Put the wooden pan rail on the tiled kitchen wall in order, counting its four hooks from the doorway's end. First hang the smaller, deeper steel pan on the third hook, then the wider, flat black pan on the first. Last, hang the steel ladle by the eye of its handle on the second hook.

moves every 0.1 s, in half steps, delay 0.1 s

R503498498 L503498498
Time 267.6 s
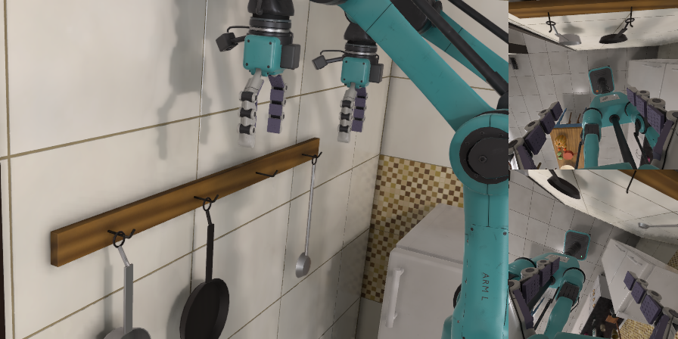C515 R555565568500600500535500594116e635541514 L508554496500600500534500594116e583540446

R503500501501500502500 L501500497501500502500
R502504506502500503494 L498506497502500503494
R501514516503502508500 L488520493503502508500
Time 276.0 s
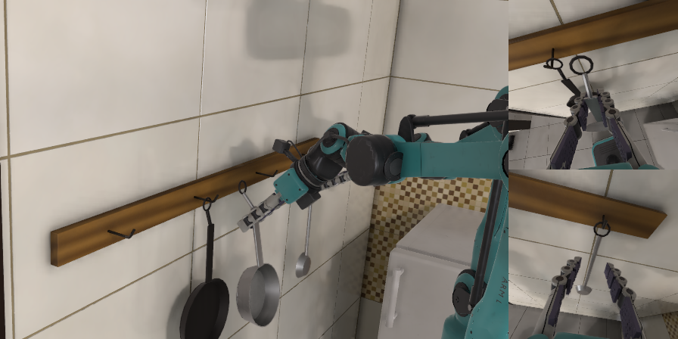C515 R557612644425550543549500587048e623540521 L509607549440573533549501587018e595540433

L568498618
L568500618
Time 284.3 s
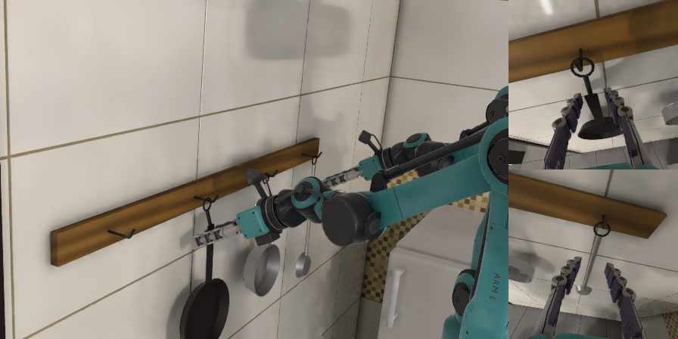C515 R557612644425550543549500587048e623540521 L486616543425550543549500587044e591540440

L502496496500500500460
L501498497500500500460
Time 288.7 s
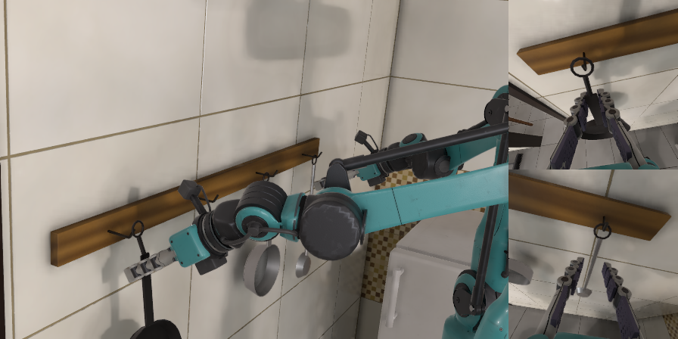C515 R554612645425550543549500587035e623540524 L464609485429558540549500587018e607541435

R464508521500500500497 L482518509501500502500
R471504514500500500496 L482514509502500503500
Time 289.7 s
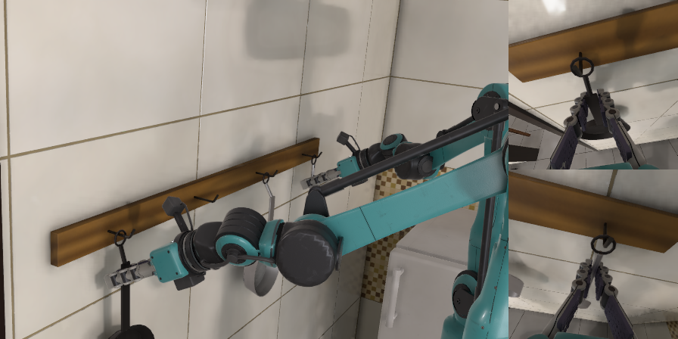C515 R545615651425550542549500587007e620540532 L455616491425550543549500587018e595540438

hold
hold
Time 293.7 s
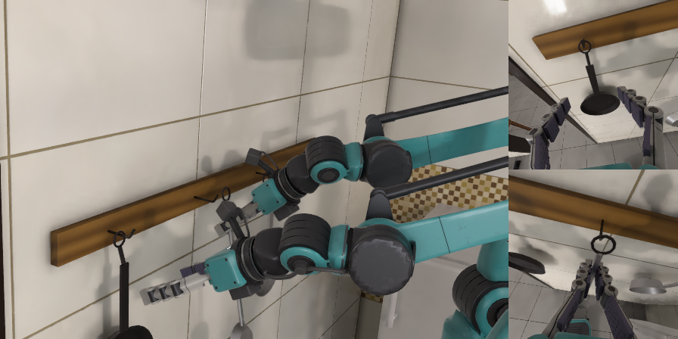C515 R496608538435567537549500587007e641541524 L477611478424550542549500587091e624546434

hold
hold
hold
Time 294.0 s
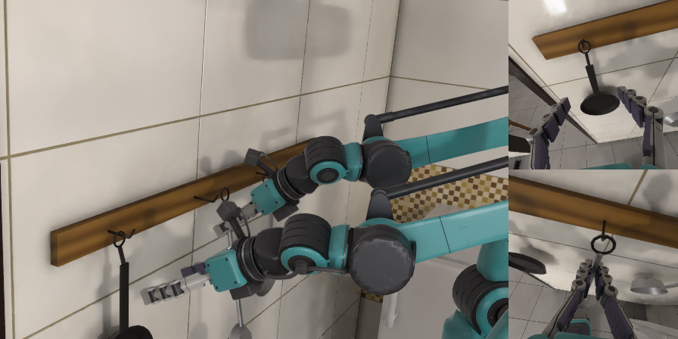C515 R495608537435567537549500587007e640541524 L477611478424550542549500587091e624546434

R504496499
R506496501 L503496501
R507496503 L504496502
hold
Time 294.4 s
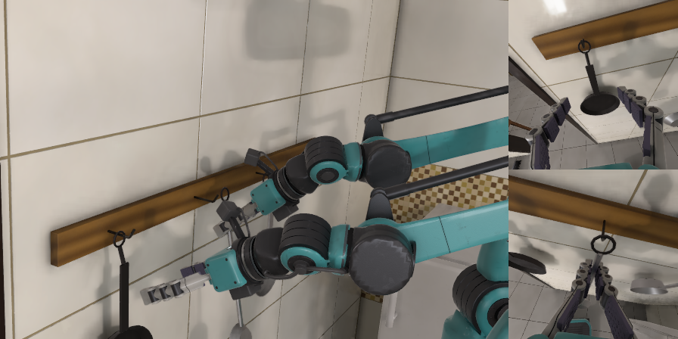C515 R495608537435567537549500587007e640541524 L477611478424550542549500587091e624546434

hold
hold
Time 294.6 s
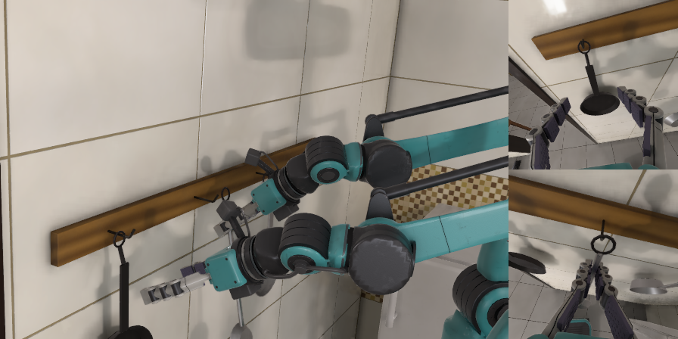C515 R496608538435567537549500587007e640541524 L477611478424550542549500587091e624546433

hold
R497498502499500498500
R492502505
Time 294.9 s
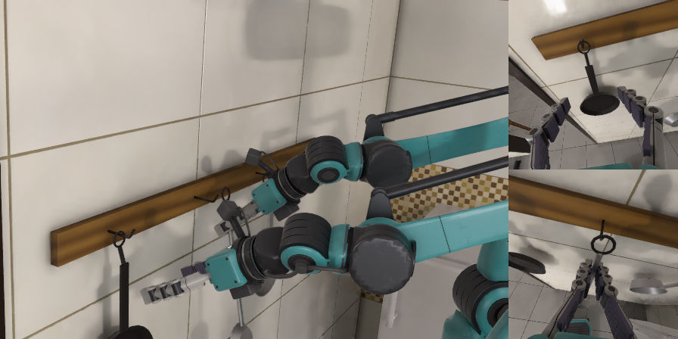C515 R496608538435567537549500587007e640541524 L477611478424550542549500587091e624546433

R483508511
R478512514499500498500
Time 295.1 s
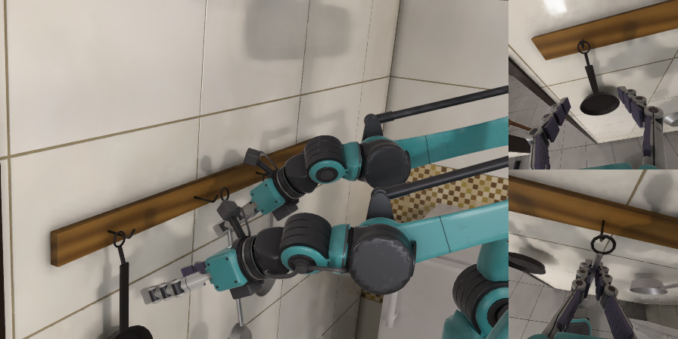C515 R495608538435567536549500587007e639541524 L477611478424550542549500587091e624546433

R477518515
R478520514500500500500
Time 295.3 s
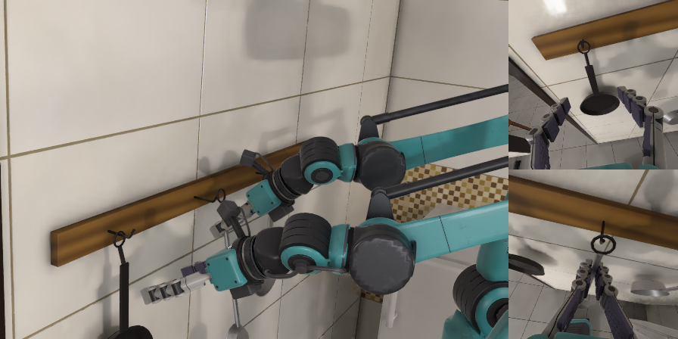C515 R493609539435567536549500587007e637541524 L477611478424550542549500587091e624546433

R480518513503500505500
R479512511505500511500
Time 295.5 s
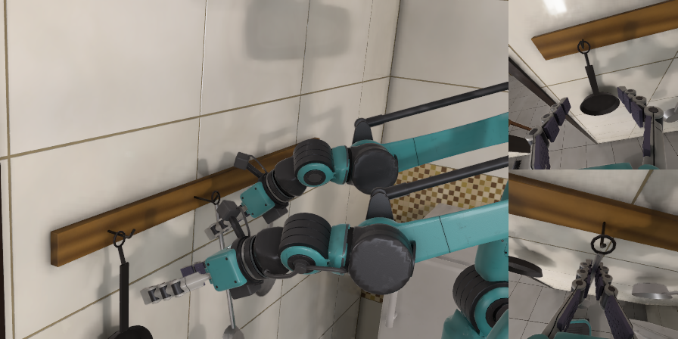C515 R491611541436567536549500587007e634540523 L477611478424550542549500587091e624546433

R477504513509500518500
R477502515511500521500
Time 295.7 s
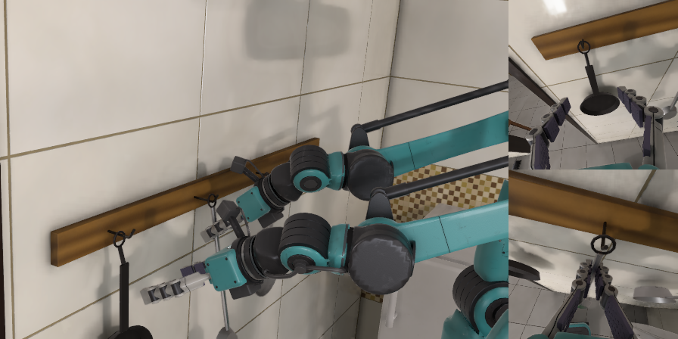C515 R488613542434565537549500587007e632540523 L477611478424550542549500587091e624546433

R478502514512500518500
R483506511510500515500
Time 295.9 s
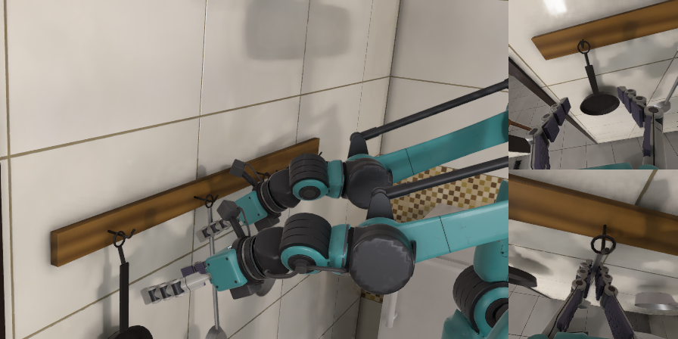C515 R486613543430559539549500587007e630540523 L477611478424550542549500587091e624546433

R490506507505500511500
R495506503503500508500
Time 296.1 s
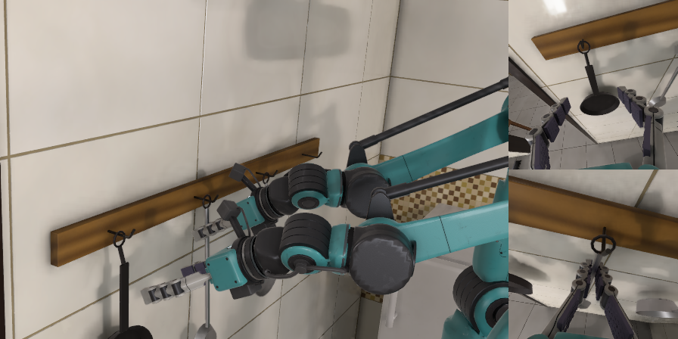C515 R484614545427554541549500587007e628540523 L477611478424550542549500587091e624546433

hold
hold
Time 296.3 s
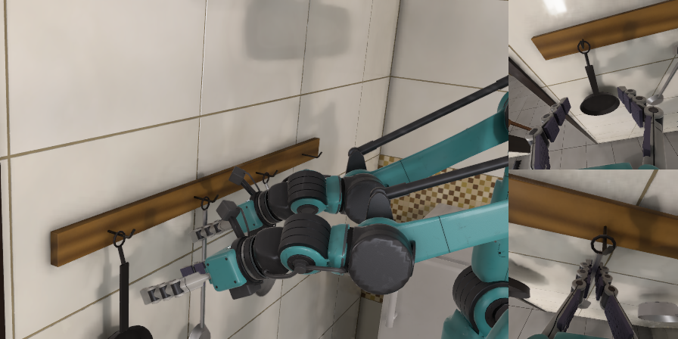C515 R483615545425552542549500587007e627540523 L477611478424550542549500587091e624546433

hold
hold
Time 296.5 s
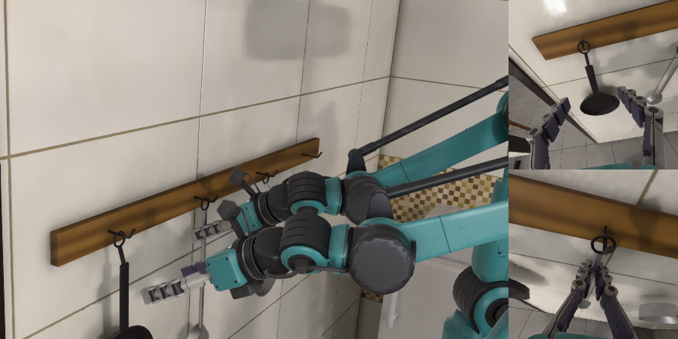C515 R483615545425551542549500587007e626540523 L477611478424550542549500587091e624546433

R503496501
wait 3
R503498498500500500540
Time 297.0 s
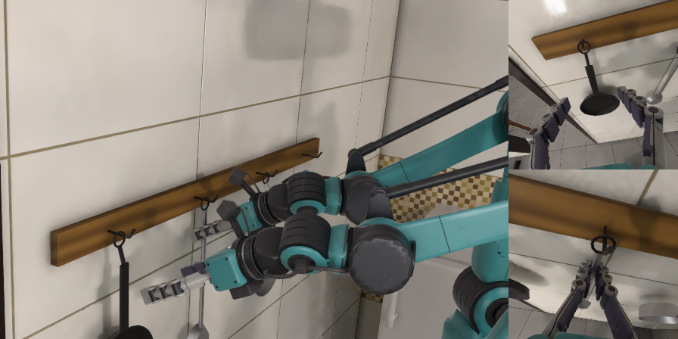C515 R483615545425551542549500587007e626540523 L477611478424550542549500587091e624546433

hold
hold
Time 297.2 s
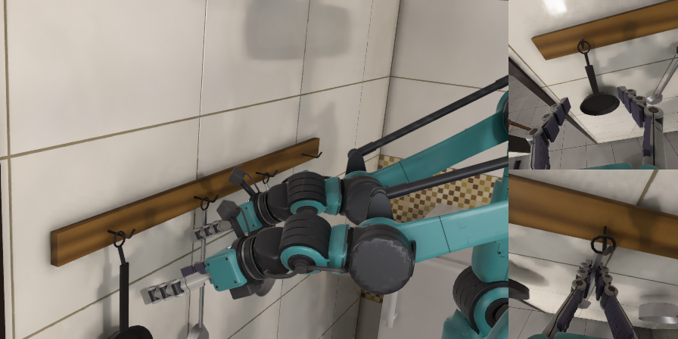C515 R483615545425551542549500587009e626540523 L477611478424550542549500587091e624546433

R503496501
hold
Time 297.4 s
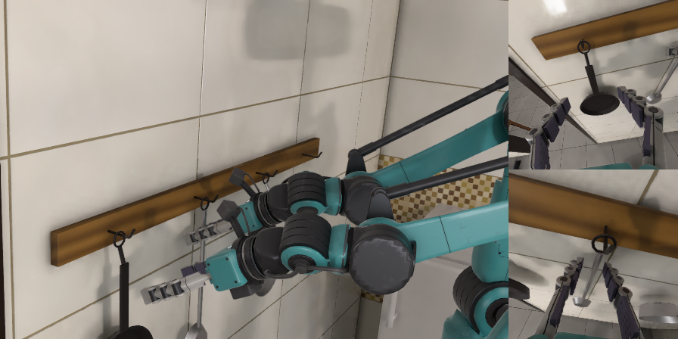C515 R483615545425551542549500587048e626540523 L477611478424550542549500587091e624546433

hold
R504496499500500500503
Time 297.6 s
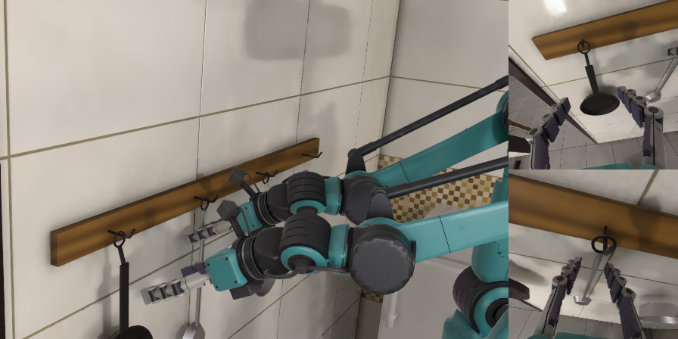C515 R483615545425551542549500587047e626540523 L477611478424550542549500587091e624546433

R509498496
R516496492501500502510
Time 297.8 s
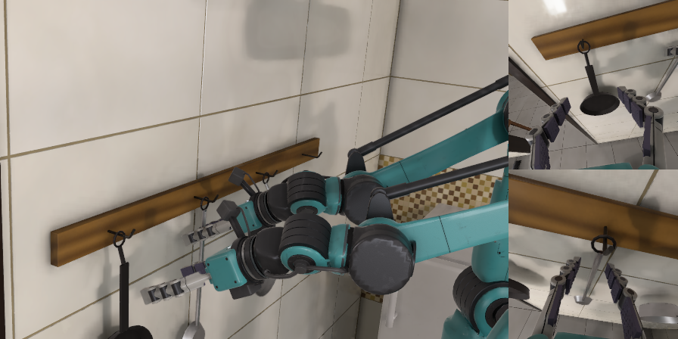C515 R483615545425552542549500587050e626540523 L477611478424550542549500587091e624546433

R531494485
R547488477501500502515
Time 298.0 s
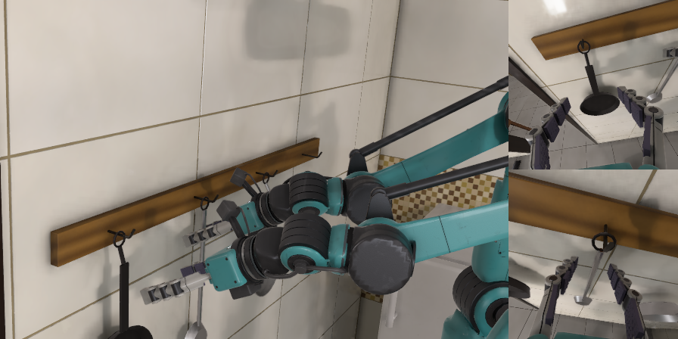C515 R484615544425551542549500587060e627540523 L477611478424550542549500587091e624546433

R566484466
R581480456500500500515
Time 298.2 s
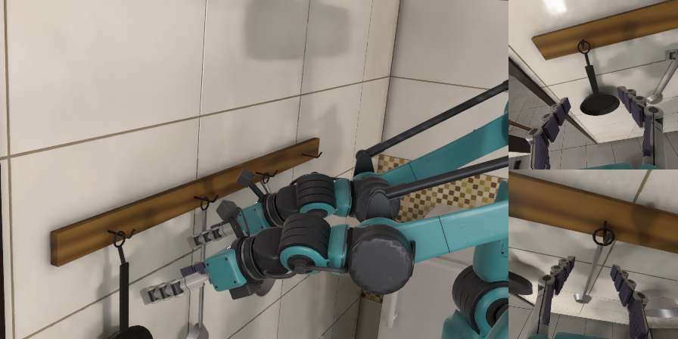C515 R488614542425551542549500587076e630540523 L477611478424550542549500587091e624546433

R585480454
R577480457500500500504
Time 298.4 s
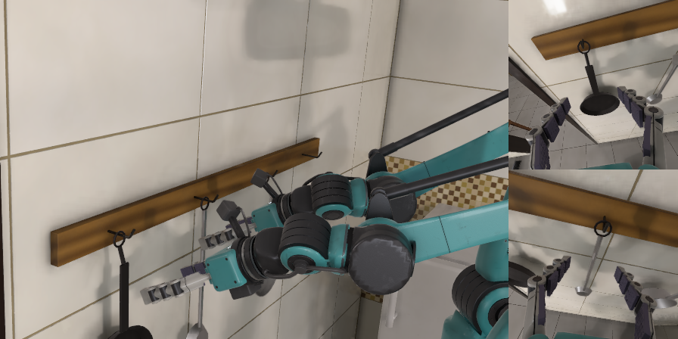C515 R495613538425551542549500587087e637541525 L477611478424550542549500587091e624546433

R558484469
R539490479
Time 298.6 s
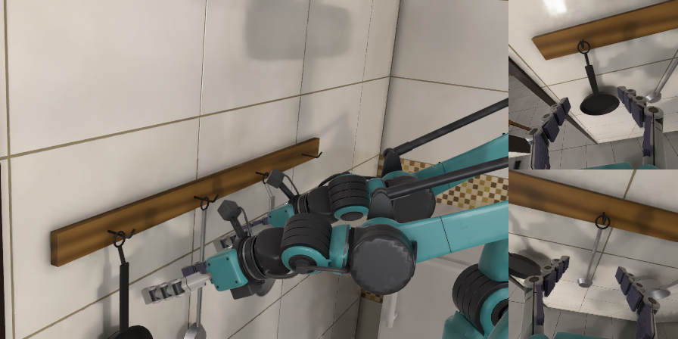C515 R501611535425551542549500587090e645542527 L477611478424550542549500587091e624546433

R521494489
hold
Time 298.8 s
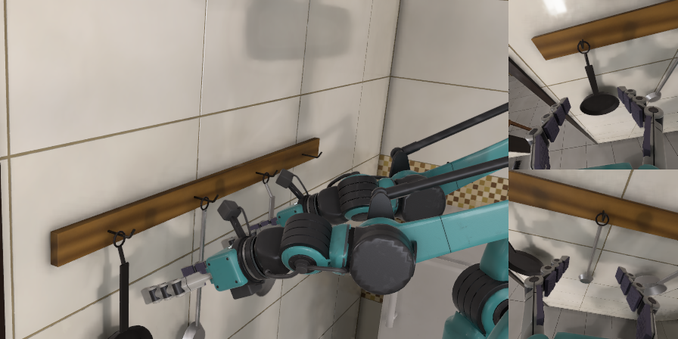C515 R504611533425551542549500587090e649544529 L477611478424550542549500587091e624546433

hold
hold
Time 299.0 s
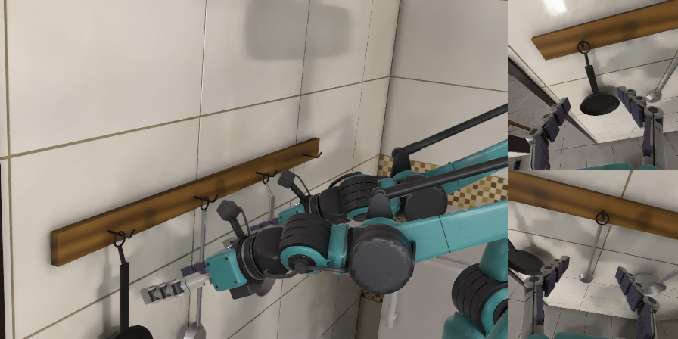C515 R505611533425551542549500587090e649544529 L477611478424550542549500587091e624546433

hold
hold
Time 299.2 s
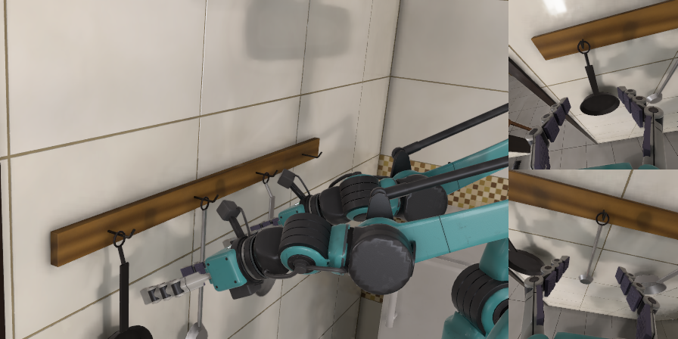C515 R505610533425551542549500587090e650544529 L477611478424550542549500587091e624546433

hold
hold
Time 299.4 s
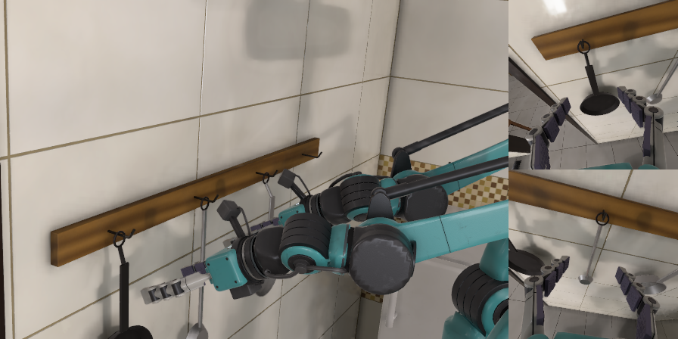C515 R505610533425551542549500587090e650544529 L477611478424550542549500587091e624546433

hold
hold
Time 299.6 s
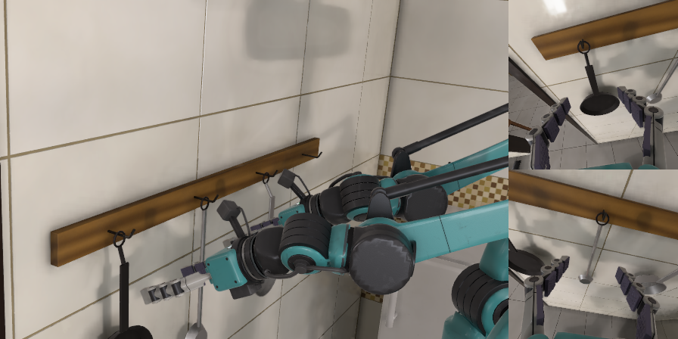C515 R505610533425551542549500587090e650544529 L477611478424550542549500587091e624546433

hold
hold
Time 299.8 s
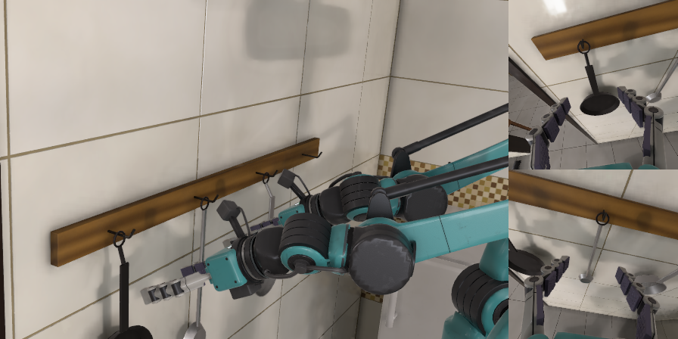C515 R505610533425551542549500587090e650544529 L477611478424550542549500587091e624546433

hold
hold
hold
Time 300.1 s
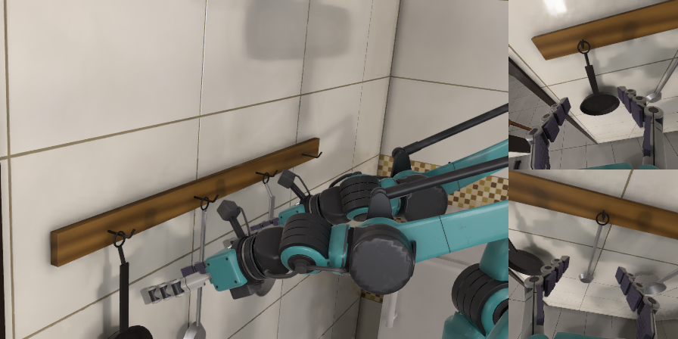C515 R505610533425551542549500587090e650544529 L477611478424550542549500587091e624546433

hold
hold
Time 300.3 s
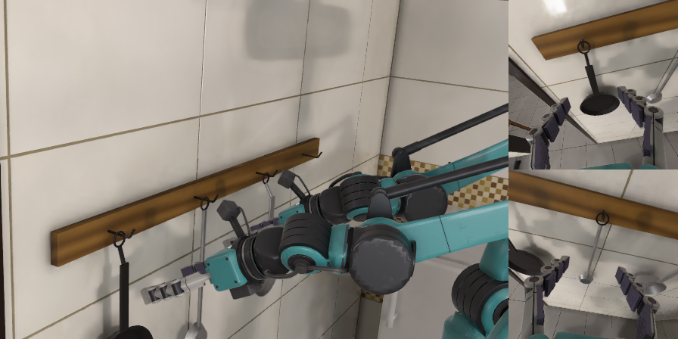C515 R505610533425551542549500587090e650544529 L477611478424550542549500587091e624546433

hold
hold
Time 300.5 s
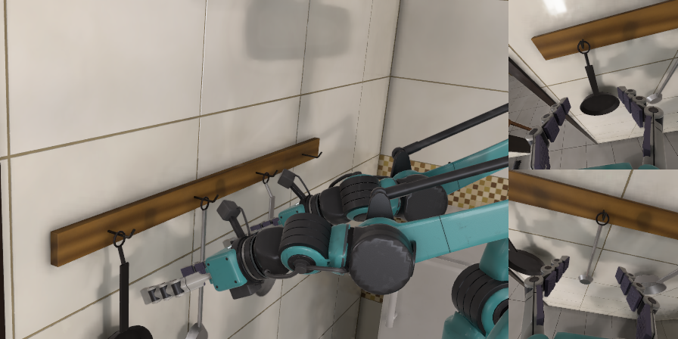C515 R505610533425551542549500587090e650544529 L477611478424550542549500587091e624546433

done
